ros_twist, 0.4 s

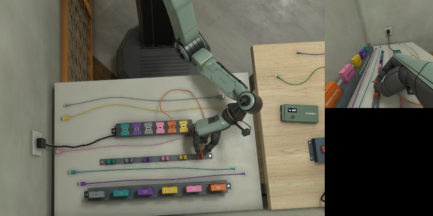R 618 107 917, 68 -17 -71, -18 -98 6, 0, tips 19 48 148, 22 66 150, 8 54 76, -13 51 68. Base. Camera 718 -51 2269, -20 1 -98, 5 100 0

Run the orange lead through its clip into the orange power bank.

twist: {linear: {x: 0.068, y: 0.001, z: -0.032}, angular: {x: 0.00, y: 0.00, z: 0.00}}
gripper: {position: 0.000}
thumb: {thumb_x: 0.000, thumb_y: 0.000, thumb_z: 0.000}
index: {index_x: 0.000, index_y: 0.000, index_z: 0.000}
middle: {middle_x: 0.000, middle_y: 0.000, middle_z: 0.000}
ring: {ring_x: 0.000, ring_y: 0.000, ring_z: 0.000}
cmd_vel: {linear: {x: 0.000, y: 0.000}, angular: {z: 0.000}}
